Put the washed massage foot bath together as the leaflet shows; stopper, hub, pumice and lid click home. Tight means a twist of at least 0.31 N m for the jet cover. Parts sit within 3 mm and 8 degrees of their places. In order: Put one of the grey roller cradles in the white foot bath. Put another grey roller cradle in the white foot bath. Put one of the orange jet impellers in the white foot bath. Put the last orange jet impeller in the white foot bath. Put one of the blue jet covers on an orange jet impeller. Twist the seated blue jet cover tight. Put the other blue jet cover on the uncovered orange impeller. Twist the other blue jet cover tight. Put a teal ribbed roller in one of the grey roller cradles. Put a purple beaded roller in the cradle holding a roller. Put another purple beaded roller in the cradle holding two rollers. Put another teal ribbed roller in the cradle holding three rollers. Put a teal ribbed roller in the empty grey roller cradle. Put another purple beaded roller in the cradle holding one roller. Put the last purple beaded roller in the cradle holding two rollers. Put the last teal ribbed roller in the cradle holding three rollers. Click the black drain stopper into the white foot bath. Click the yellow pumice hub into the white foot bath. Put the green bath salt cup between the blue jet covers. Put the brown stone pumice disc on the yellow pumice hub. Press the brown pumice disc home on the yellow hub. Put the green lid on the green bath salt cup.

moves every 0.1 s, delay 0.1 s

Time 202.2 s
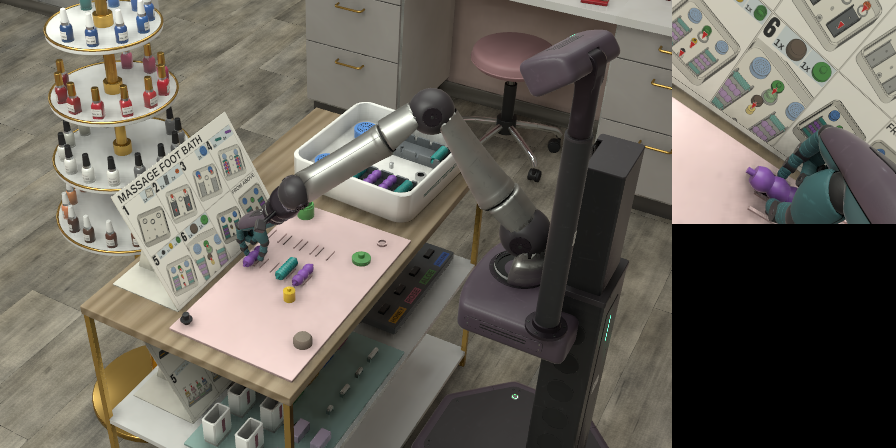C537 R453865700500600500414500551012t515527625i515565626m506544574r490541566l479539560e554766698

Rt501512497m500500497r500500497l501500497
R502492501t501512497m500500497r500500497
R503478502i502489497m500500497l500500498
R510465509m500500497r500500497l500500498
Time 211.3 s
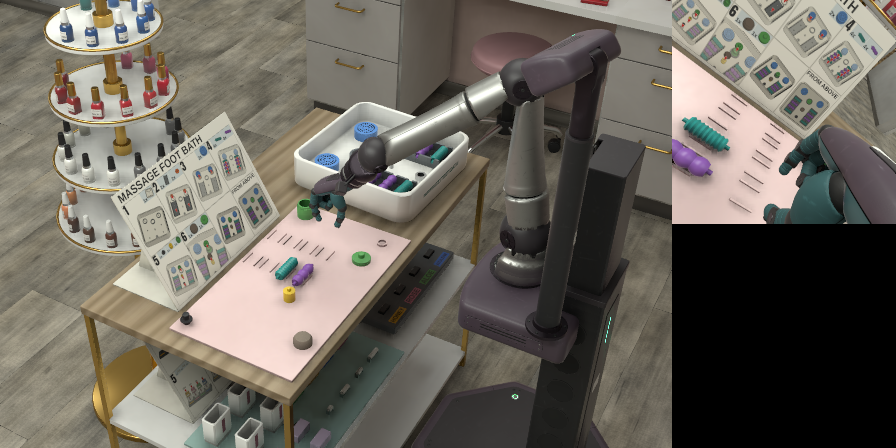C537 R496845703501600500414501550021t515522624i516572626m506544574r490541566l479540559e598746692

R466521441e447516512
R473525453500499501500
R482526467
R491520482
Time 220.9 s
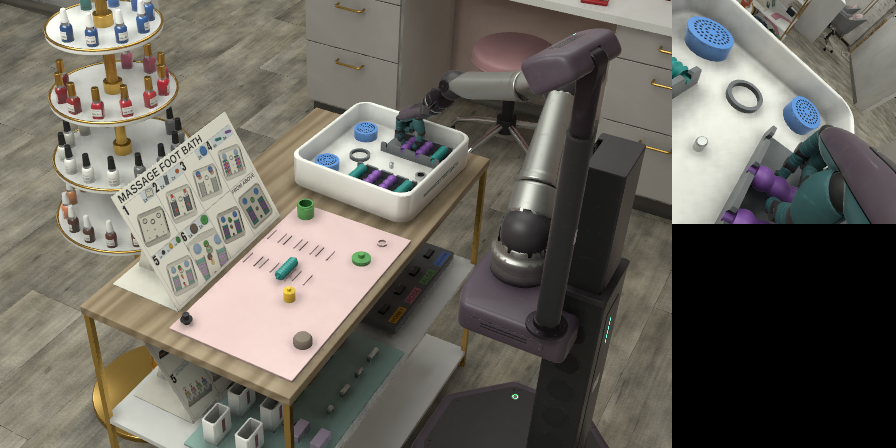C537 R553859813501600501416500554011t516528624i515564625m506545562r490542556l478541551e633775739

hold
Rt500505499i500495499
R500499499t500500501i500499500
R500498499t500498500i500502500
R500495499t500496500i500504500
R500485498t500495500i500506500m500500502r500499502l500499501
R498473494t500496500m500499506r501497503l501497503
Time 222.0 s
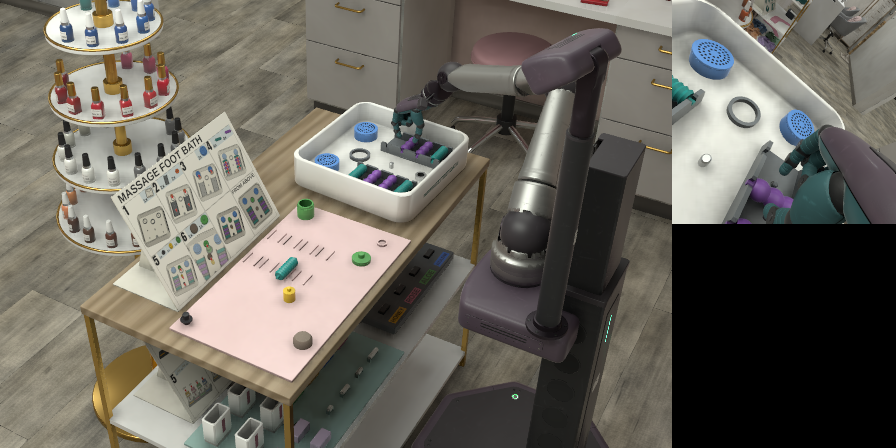C537 R549850808501600501416500554020t515522624i515571626m507544569r490540561l478539555e631769734

R463485435m500499503r500500502
R462490434499499500500r500500502l501500502
R462492434r500500502l500500502
R462495433r500500502
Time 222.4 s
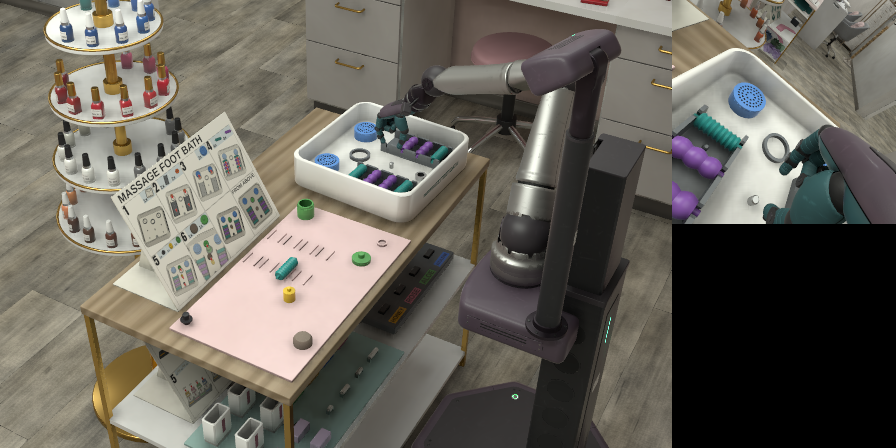C537 R537844789501600501416500554020t515522624i515571626m507543574r490540564l479539558e625760724

R462496433l500500501
R462497433
R462497434500499501500
R462498434
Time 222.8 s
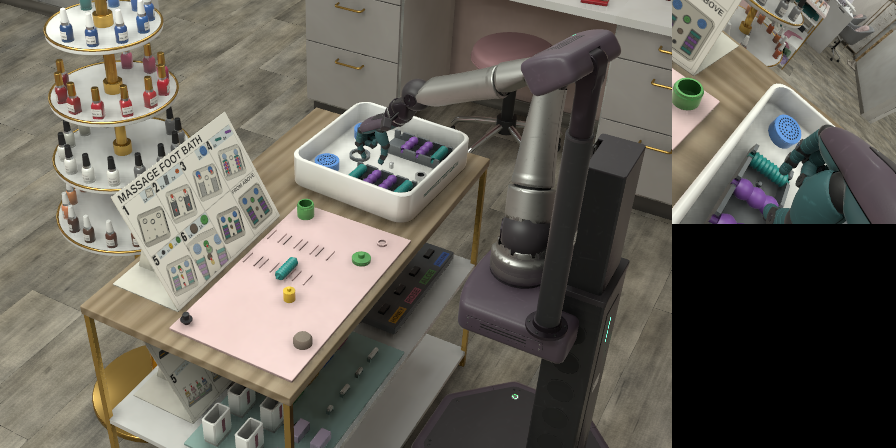C537 R524842768501600501415501553020t515522624i515571626m507543574r490540566l479539559e615752712

R462499434e475490474
R462499434499499500500e476492477
R462500434499499500500e476495481
R462500434e475497483
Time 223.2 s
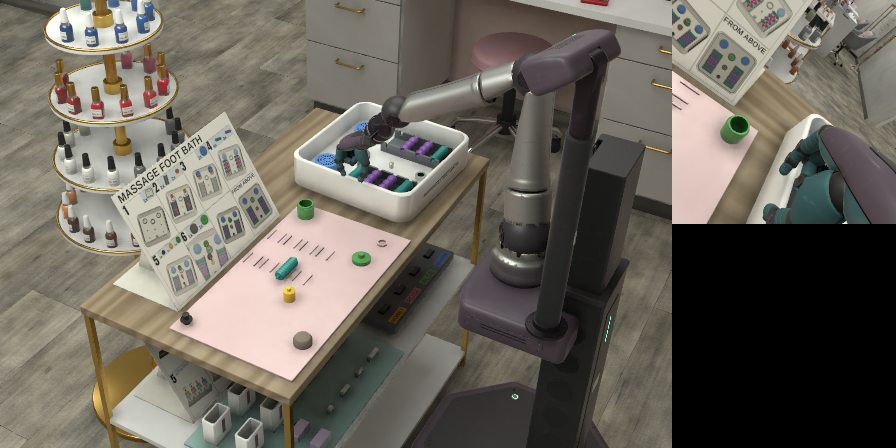C537 R511842748501600501415500552020t515522624i515571626m507543574r490540566l479539559e606748703

R462502434e474499487
R462502434e473501491
R462504434500499501500
R462505434
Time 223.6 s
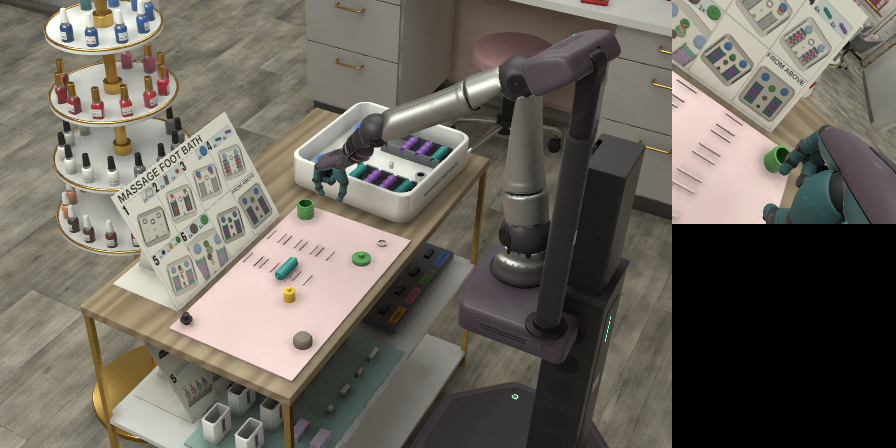C537 R498843727501600500414501552020t515522624i515571626m507543574r490540566l479539559e598748699

R462507434
R463510435
R464515437
R466521441
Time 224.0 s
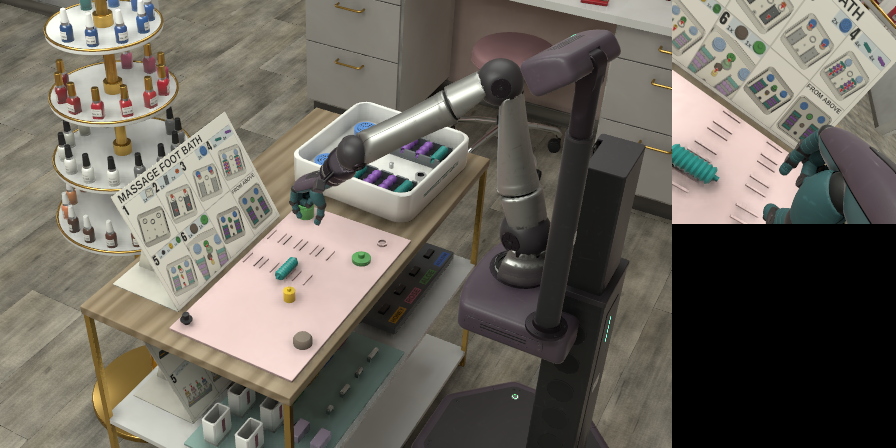C537 R484845707501600500414500551020t515522624i515571626m507543574r490540566l479539559e587750698

R474525453499499500500e457516498
R482526467e466514499
R491519482e479509500
Re489505499
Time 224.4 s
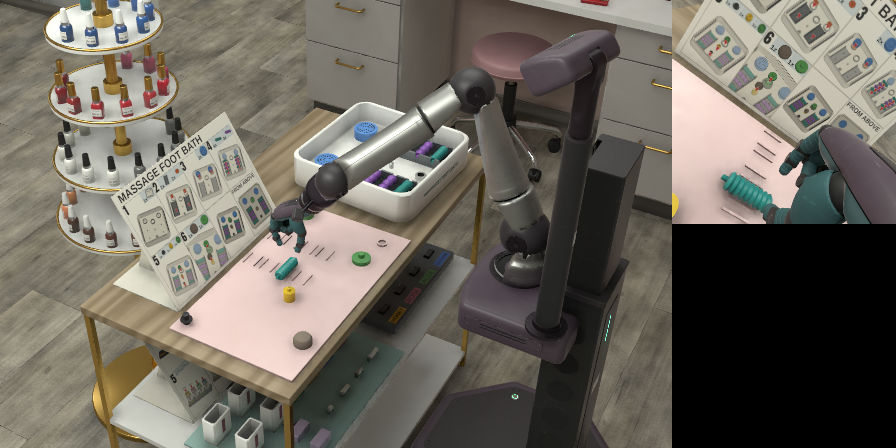C537 R474853691501600500414501551020t515522624i515571626m507543574r490540566l479539559e573754698

R500503497500500501500
hold
hold
hold
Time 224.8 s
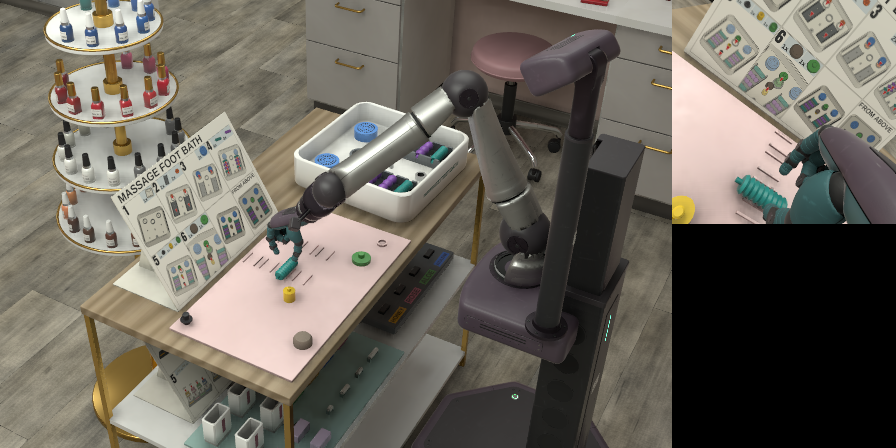C537 R473855688500600500414501550020t515522624i515571626m507543574r490540566l479539559e570755697

hold
hold
R501500501
R502500502
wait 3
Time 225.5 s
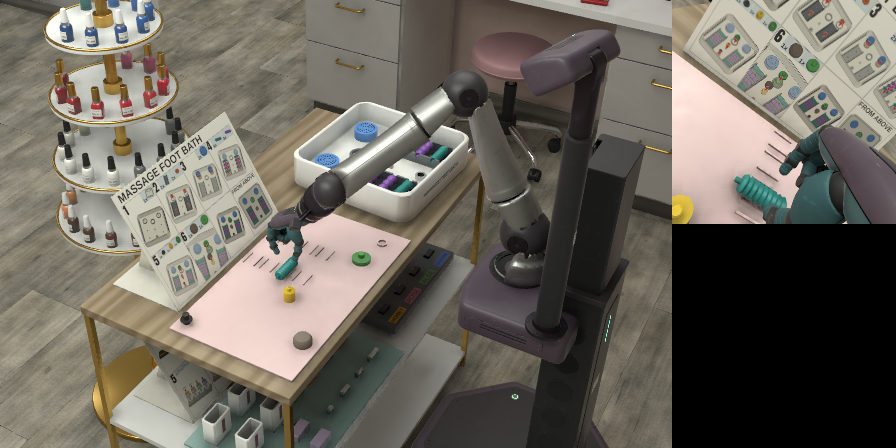C537 R473856689500600500414500550020t515522624i515571626m507543574r490540566l479539559e570755697

hold
R502506500
R502513500
R502520500
R502522499
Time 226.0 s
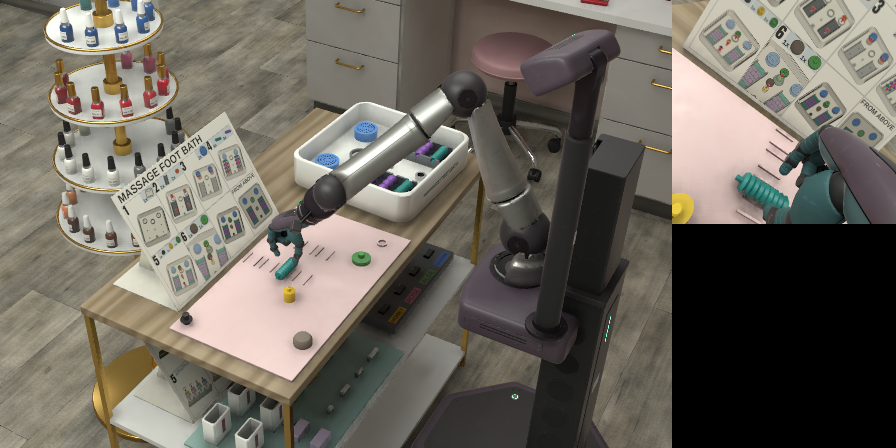C537 R473858689500600500414500551020t515522624i515571626m507543574r490540566l479539559e570756697

R502520500
R501516500
R501510500
hold
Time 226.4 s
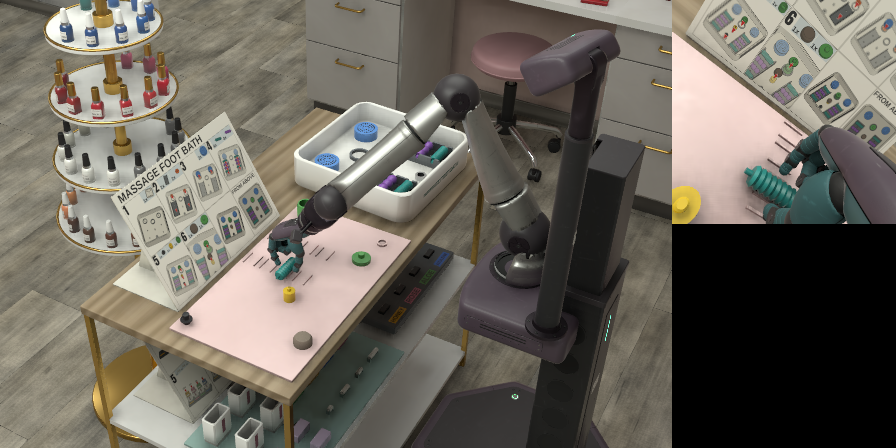C537 R474864689500600500414500550020t515522624i515571626m507543574r490540566l479539559e566757697

hold
hold
Rt500505500i500495500
hold
Rt500505500i500494500
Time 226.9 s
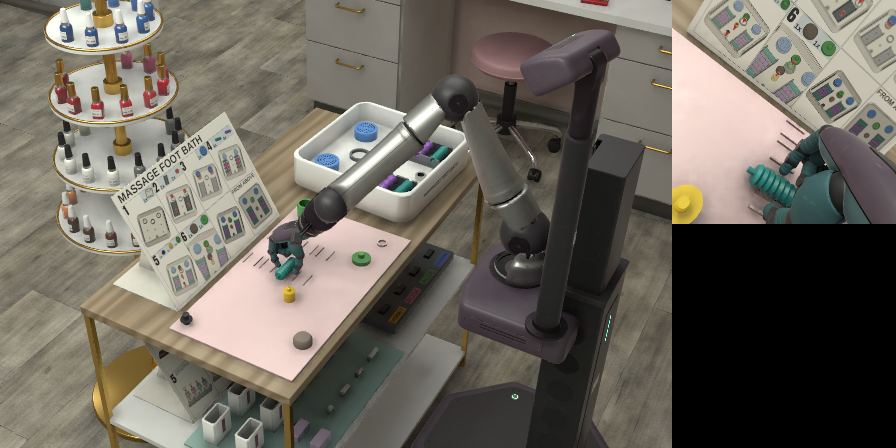C537 R474865689500600500414500550019t515523624i515570626m507543574r490540566l479539559e565758697

Rt500505500i500494500
Ri500499500
Rt499500500i500497500
Rt500504499i501493498
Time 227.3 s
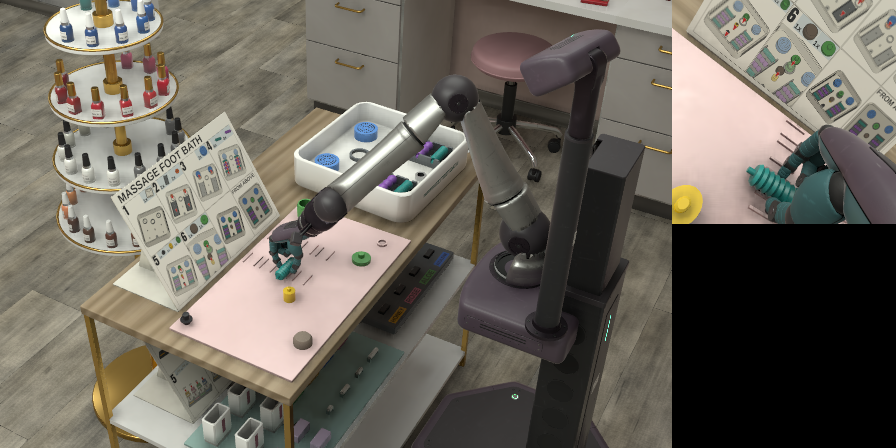C537 R473865689500600500414500550011t515528625i515566626m507543574r490540566l479539559e565758697

Rt500508498i501488497m500500497r500500497l500501498
R502497501t501511497i502486496l501500497
R502486502t501511497m500500497r500500497l501501497
R504473505m500500497r500500497l501501498
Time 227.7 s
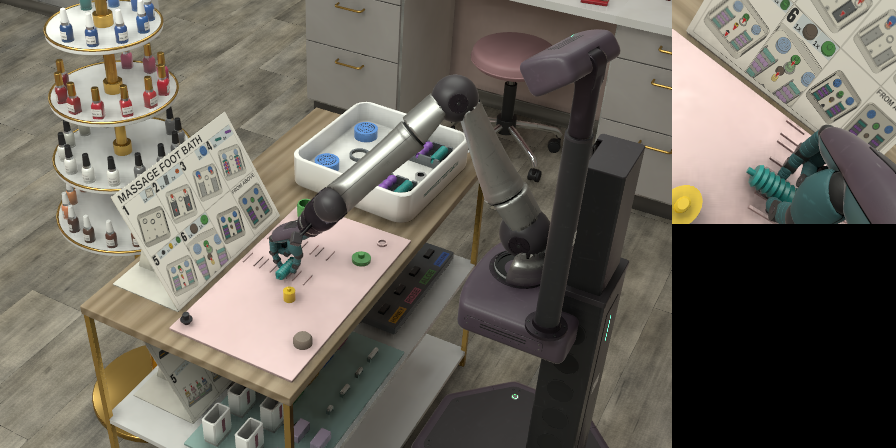C537 R474865689500600500414500550010t515529625i515564626m507543572r490540564l479539557e565758697

R509462517i502488497m500500497r500500497l501500498e529487507
R516457531m500500497r500500497l500500498e538484509
R524461546500501500500e544484510
R528467555t501512497m500500497r500501497l500500498
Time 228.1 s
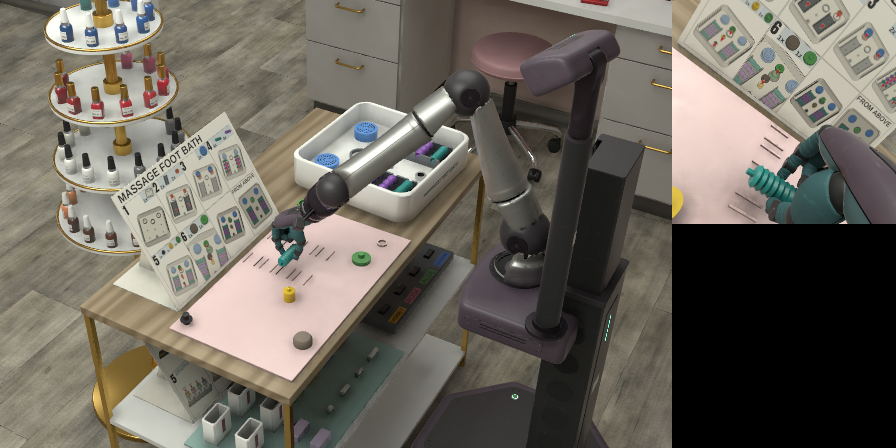C537 R476855693500600500414500551010t515529624i516564626m507543568r490540560l479540555e573754698

R531475560
R532480562m500500497l500501498
R533485564
R533487564500501500500m500501498r499501499
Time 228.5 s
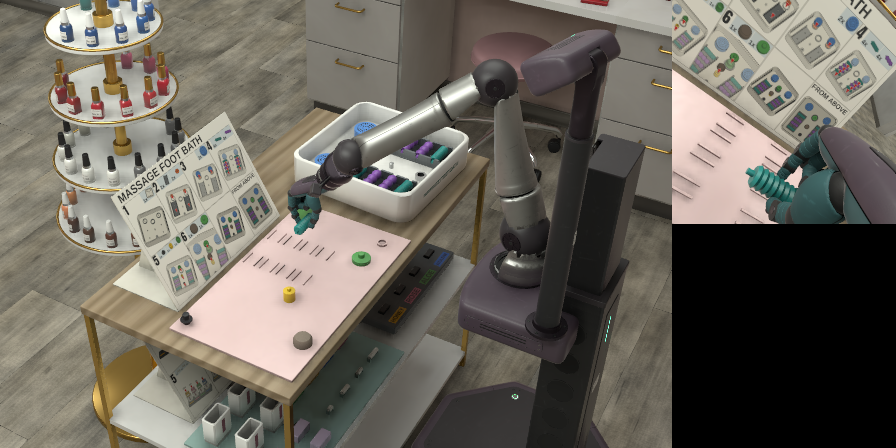C537 R485846711500600500414500551010t515529624i516564626m507543565r490541557l479540552e587750700

R533489565e529498511
R533491565m500501499r500501499l500501499e527500515
R533492565500501500500e526502518
R533493565
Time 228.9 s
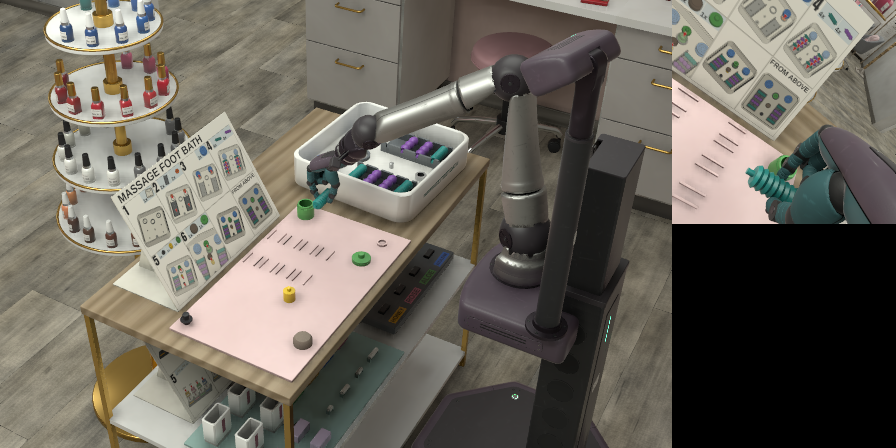C537 R496843731500600500415500552011t515529624i516564626m507544563r490542557l478541551e597749702

R534494565
R534496565500501500500
R534496566
R534497565
